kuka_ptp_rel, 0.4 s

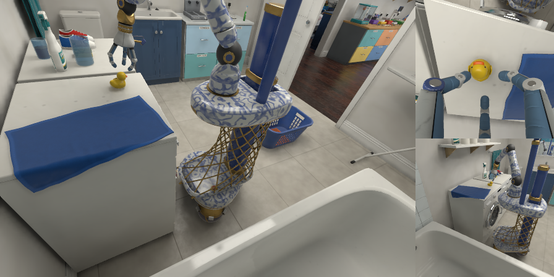R joints 32 24 -7 104 18 44 -123, 469 -263 965, 22 4 -98, 28 95 10, 57, tips 0 -37 146, 32 19 146, -31 18 146. Torso joints 532. Camera 586 747 1388, -41 -63 -66, -88 45 12

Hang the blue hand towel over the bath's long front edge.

PTP_REL {A1 -11.52, A2 -6.69, A3 -0.19, A4 8.06, A5 -7.72, A6 -0.21, A7 16.11}
GRIP(57.8)
